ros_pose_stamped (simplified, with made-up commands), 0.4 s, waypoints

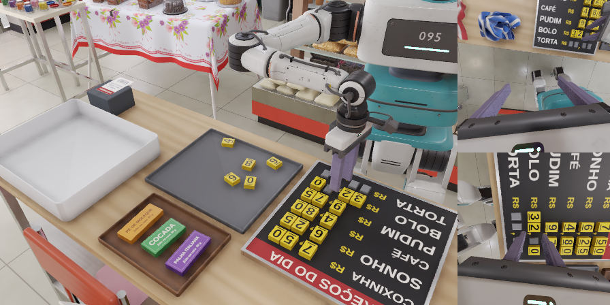R 406 -136 911, 0 0 -100, 91 -40 0, 44. L 267 158 1159, 0 0 -100, 0 -100 0, 128. Base. Camera 1171 -112 1573, -73 -31 -61, -36 93 -5
right_pose: {position: {x: 0.4060, y: -0.1365, z: 0.9114}, orientation: {x: -0.838, y: -0.546, z: -0.002, w: 0.001}}
right_gripper: {position: 0.0443}
left_pose: {position: {x: 0.2665, y: 0.1579, z: 1.1589}, orientation: {x: 1.000, y: 0.000, z: 0.000, w: 0.001}}
left_gripper: {position: 0.1280}
base: {forward: 0.0000, left: 0.0000, turn_left: 0.000}

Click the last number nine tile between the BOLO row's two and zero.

right_pose: {position: {x: 0.3795, y: -0.2052, z: 0.9160}, orientation: {x: -0.959, y: -0.285, z: -0.002, w: 0.001}}
left_pose: {position: {x: 0.2663, y: 0.1577, z: 1.1587}, orientation: {x: 1.000, y: 0.000, z: 0.000, w: 0.001}}
